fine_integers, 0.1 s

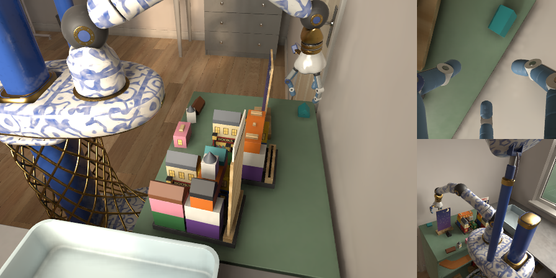R 688 124 142, 14 6 -99, 98 -15 13, 71, tips 0 -44 147, 38 22 147, -38 22 147. Base. Camera 434 -728 649, -7 76 -65, 100 8 -1
68782,12419,14154,23340,20239,2244,7143,0,-4396,14655,3777,2177,14656,-3777,2176,14702,0,0,0

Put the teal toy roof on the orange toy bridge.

69847,16998,11064,23195,20108,2740,7131,0,-4318,14689,3730,2148,14664,-3815,2186,14706,-9,-9,0
